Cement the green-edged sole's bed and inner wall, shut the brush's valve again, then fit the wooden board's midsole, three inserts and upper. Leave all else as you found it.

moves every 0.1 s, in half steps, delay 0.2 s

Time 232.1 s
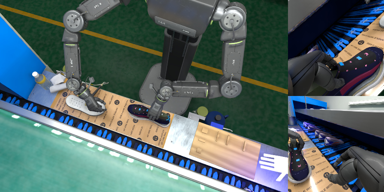C570 R443775338557582505524490403012t513522605i513557605m506536562r492533555l482532550e421695413 L506790333491599506546499589027t513480604i517439605m504440606r490442602l477443592e596733349

Le500496494
L503498503
hold
hold
Lt499480494i500511498m500508498r500502500l500501500
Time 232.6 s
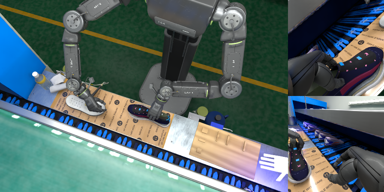C570 R443775337557582505523490403012t513522605i513557605m506536562r492533555l482532550e421696413 L506790333491599506546499589027t513480604i517439605m504440606r490442602l477443592e596733349

Lt498484496i500508498m500507498
Lt498488497i500507499m500506498r500501500
Lt498490498i500505499
Lt498491498m500505498
Lt497492498i500504499
Lm500505499
Lt497493499i500503500r500501500
hold
Lt498493499
L503504500t499496499i500502499m500503499r500501500
L503502500t500500499i500500499m500501500r500501500
Lt500501500i500499500m500499500r500499500l500499500
Lt500501500i500498500m500498500r500498500l500498500
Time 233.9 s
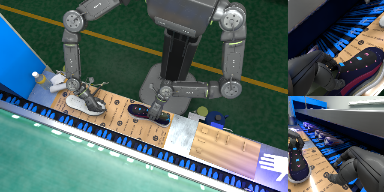C570 R443775337557582505523490403012t513522605i513557605m506536562r492533555l482532550e421695413 L506790333491599506546499589031t513483605i518438605m503439606r489441602l477444592e596733349

Lr500498500l500498500
Lt499501500i500498500m500498500r500498500l500497500
Lt499508500i500493500m500492500r500491500l500489500
Lt499514499i500488500m500488499r500486500l500484500
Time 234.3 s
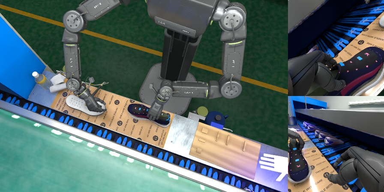C570 R443775337557582505523490403012t513522605i513557605m506536562r492533555l482532550e421696413 L506790334491599506546499589035t513484605i518436605m503437606r489439602l477442592e596733349

Lm500489499r500487500l500486500
Lt500506500i500495500
Ll500497499
Ll500498499
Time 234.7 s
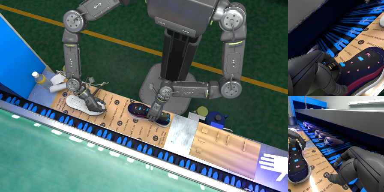C570 R443775337557582505524490403012t513522605i513557605m506536562r492533555l482532550e421696413 L506790333491599506546499589059t512497604i518425605m503425605r489425602l477425592e596733349

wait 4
L501498501
hold
hold
Lt500496500i500505500m500505500r500505500l499504500
Ll499504500
Lt500496500i500505500m500505500r500505500l499502499
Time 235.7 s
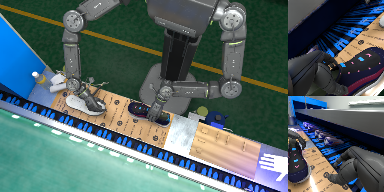C570 R443775337557582505523490403012t513522605i513557605m506536562r492533555l482532550e421695413 L506790333491599506546499589060t512497605i518424605m503424605r489424602l478426592e596733349

Lt500496500i500505500m500505500r500505500
Lt500496500i500505500m500505500r500505500
Lt500496500i500505500m500505500r500505500l500503499
Lt500496500i500505500m500505500r500505500l500506500
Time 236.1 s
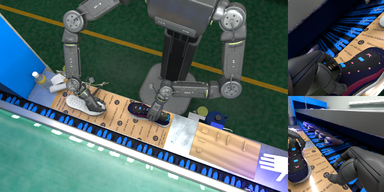C570 R443775337557582505523490403012t513522605i513557605m506536562r492533555l482532550e421695413 L506790333491599506546499589048t513492605i518432605m503431605r489431602l477430592e596733349

Lt500496500i500505500m500505500r500505500l500506500
Lt500496500i500505500m500505500r500505500l500506500
Lt500501500i500505500m500505500r500505500l500506500
Li500501500m500505500r500506500l500506500
